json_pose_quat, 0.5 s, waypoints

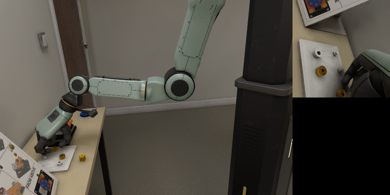R 454 432 854, 30 0 -95, -2 100 0, 14, tips 23 33 129, 23 80 130, 8 53 89, -13 48 79. Base. Camera -307 644 1313, 69 -62 -36, -68 -73 -6
{"arm": {"position": [0.454, 0.432, 0.854], "rotation": [0.150, -0.012, 0.989, 0.000], "gripper": 0.014, "thumb": [0.023, 0.033, 0.129], "index": [0.023, 0.080, 0.130], "middle": [0.008, 0.053, 0.089], "ring": [-0.013, 0.048, 0.079]}, "base": [0.000, 0.000, 0.000]}

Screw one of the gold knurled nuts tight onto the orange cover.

{"arm": {"gripper": 0.005, "thumb": [0.022, 0.038, 0.129], "index": [0.024, 0.070, 0.131]}, "base": [0.000, 0.000, -0.001]}
